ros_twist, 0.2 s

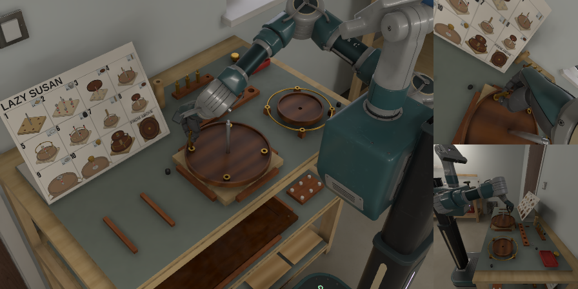R 488 172 125, -1 1 -100, 99 -12 -1, 2, tips 15 34 124, 16 58 125, 7 45 63, -11 43 56, -22 42 51. Base. Camera -291 785 1066, 53 -48 -70, -68 -74 0

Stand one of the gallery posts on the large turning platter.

twist: {linear: {x: 0.007, y: -0.005, z: -0.012}, angular: {x: -0.07, y: 0.02, z: 0.00}}
gripper: {position: 0.000}
thumb: {thumb_x: 0.000, thumb_y: 0.000, thumb_z: 0.000}
index: {index_x: 0.000, index_y: 0.000, index_z: 0.000}
middle: {middle_x: 0.000, middle_y: 0.000, middle_z: 0.000}
ring: {ring_x: 0.000, ring_y: 0.000, ring_z: 0.000}
little: {little_x: 0.000, little_y: 0.000, little_z: 0.000}
cmd_vel: {linear: {x: 0.000, y: 0.000}, angular: {z: 0.00}}
